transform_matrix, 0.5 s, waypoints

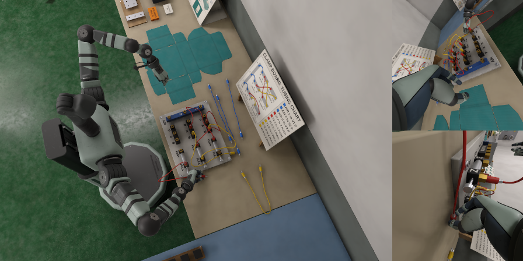R 459 -295 811, 70 -15 -69, 23 97 3, 2, tips 12 30 105, 13 51 107, 6 37 61, -8 34 54. L 421 228 987, -1 0 -100, -45 89 0, 13, tips 12 -22 104, 13 -57 106, 6 -37 62, -8 -34 55. Base. Camera 389 -602 2408, 8 33 -94, 94 -33 -4
right matrix: -0.670 0.234 0.704 0.459 0.181 0.972 -0.151 -0.295 -0.720 0.026 -0.694 0.811; gripper: 0.002; thumb: 0.012 0.030 0.105; index: 0.013 0.051 0.107; middle: 0.006 0.037 0.061; ring: -0.008 0.034 0.054
left matrix: -0.891 -0.454 -0.008 0.421 -0.454 0.891 -0.001 0.228 0.008 0.003 -1.000 0.987; gripper: 0.013; thumb: 0.012 -0.022 0.104; index: 0.013 -0.057 0.106; middle: 0.006 -0.037 0.062; ring: -0.008 -0.034 0.055
base: 0.000 0.000 0.000

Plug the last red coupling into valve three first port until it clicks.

right matrix: -0.676 0.237 0.698 0.459 0.179 0.971 -0.157 -0.307 -0.715 0.019 -0.699 0.813; gripper: 0.000; thumb: 0.014 0.043 0.099; index: 0.016 0.033 0.100; middle: 0.006 0.037 0.056; ring: -0.008 0.034 0.050
left matrix: -0.891 -0.454 -0.008 0.421 -0.454 0.891 0.000 0.227 0.007 0.004 -1.000 0.988; index: 0.013 -0.058 0.105; middle: 0.005 -0.037 0.062
base: 0.000 -0.001 -0.001
